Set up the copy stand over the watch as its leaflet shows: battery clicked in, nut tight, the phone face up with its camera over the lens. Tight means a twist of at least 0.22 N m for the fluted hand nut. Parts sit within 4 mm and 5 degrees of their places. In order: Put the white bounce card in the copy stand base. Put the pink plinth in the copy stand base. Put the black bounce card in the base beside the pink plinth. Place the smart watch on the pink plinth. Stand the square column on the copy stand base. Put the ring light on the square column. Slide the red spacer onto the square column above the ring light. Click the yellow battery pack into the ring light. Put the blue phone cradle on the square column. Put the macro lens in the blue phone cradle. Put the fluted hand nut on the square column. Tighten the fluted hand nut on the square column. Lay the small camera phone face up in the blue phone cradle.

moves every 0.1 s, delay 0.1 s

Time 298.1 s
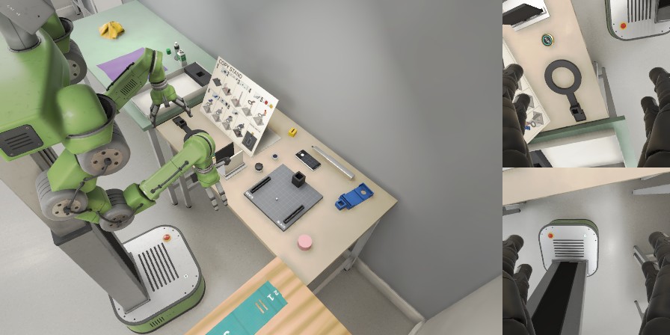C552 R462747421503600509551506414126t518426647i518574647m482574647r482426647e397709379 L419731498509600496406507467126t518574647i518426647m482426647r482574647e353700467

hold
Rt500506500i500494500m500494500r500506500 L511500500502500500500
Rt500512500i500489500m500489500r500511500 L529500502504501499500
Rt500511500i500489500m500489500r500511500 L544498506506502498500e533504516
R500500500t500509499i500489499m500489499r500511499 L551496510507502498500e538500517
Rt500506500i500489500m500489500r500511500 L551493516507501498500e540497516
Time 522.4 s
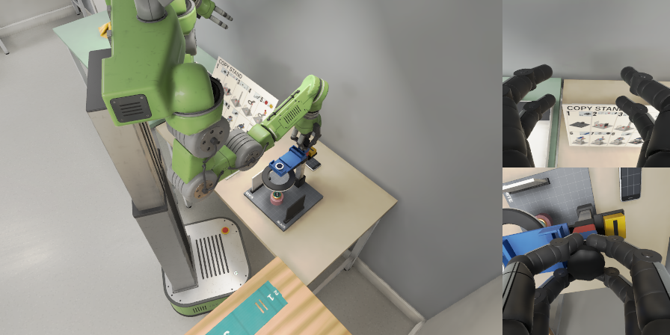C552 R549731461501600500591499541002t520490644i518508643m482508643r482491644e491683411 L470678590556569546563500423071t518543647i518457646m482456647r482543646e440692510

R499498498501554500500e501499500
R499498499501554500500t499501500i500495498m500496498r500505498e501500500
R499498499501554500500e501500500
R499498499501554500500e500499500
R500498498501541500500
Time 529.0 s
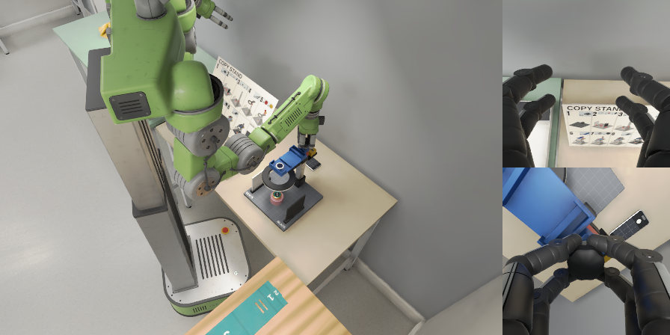C552 R549731461501600501503499600004t519489644i518508643m482508643r482492643e491688412 L470678590556569546563500423071t518543647i518457646m482456647r482543646e440691510

R499498498500543500500
R499498498500548500500
R499498498501549500500i500488495m500489495r500512495
R499498499501549500500e499495499
R499498498500549500500
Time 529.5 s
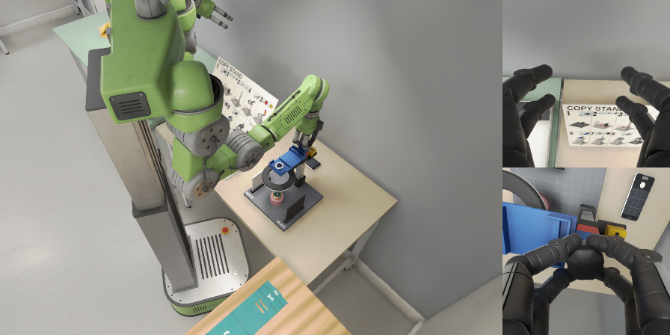C552 R549731461500600501567499575004t519488644i518508643m482508643r482492643e491683411 L469678590556569546563500423071t518543647i518457646m482456647r482543646e440691509

R500498499500549500500e501499501
R499498499500539500500t499510495i500486493m500486493r500514493
R499497498500520500500t500512495i500483492m500483492r500516492
Rt500513493i500481490m500481490r500518490
hold
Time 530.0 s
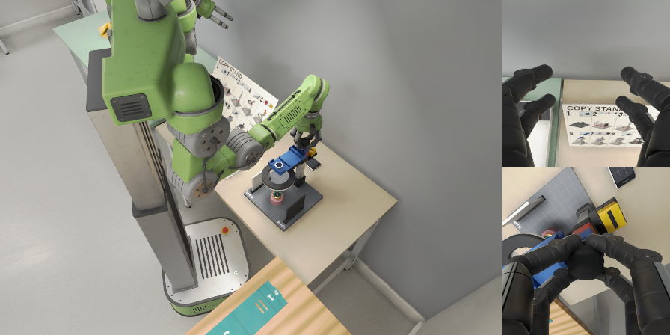C552 R549731461500600501599499515003t519488644i518508643m482509643r482492643e491682411 L470678590556569546563500423071t518543647i518457646m482456647r482543646e440692510

Rt499515493i500479489m500479489r500521489
R499497499500512500500m500478489e501500501
R499497499500532500500t499516493i500478488r500522488e501502501
R499497499500547500500
R499497498501552500500t499515493i500479489r500520489
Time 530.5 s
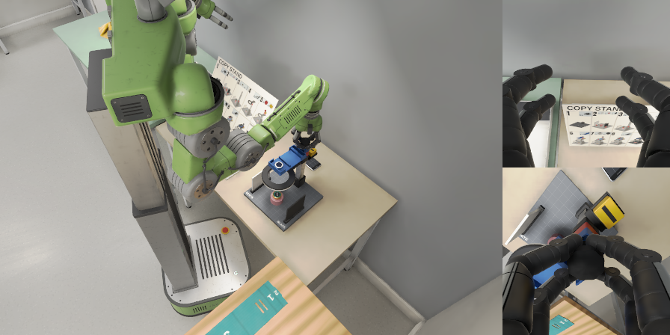C552 R549731461501600501599499487002t519489644i518508643m482509643r482493643e491683411 L470678590556569546563500423071t518543647i518457646m482456647r482543646e440692510

R498497498501553500500i500480490m500480490r500519490
R498497498501554500500t499513494i500482491m500481491r500517491
R498497499501543500500t500513495i500484493m500483493r500515493
R498496499501523500500t500512495i500486493m500484493r500514494
Rt500510496i500488495m500485494r500510496
